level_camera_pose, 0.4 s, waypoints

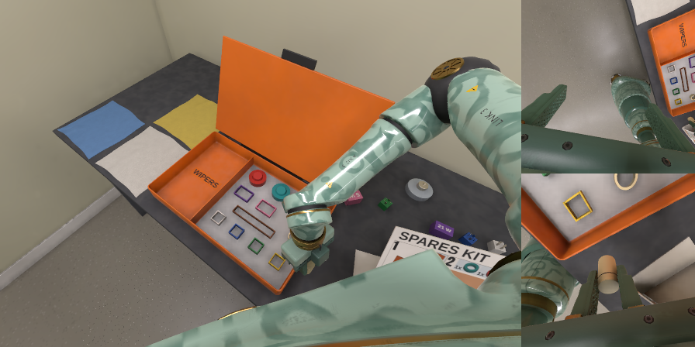R 114 594 159, 14 97 -20, 80 0 61, 25. L -469 218 214, 0 100 0, 96 0 30, 110. Base. Head -17 54. Camera 719, 0 81 58, 100 0 0
R528649290514597480580500561025 L383554304500600500596500530110 B500500500 E500500

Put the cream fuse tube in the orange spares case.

R525650311514597481579500561021 E501500
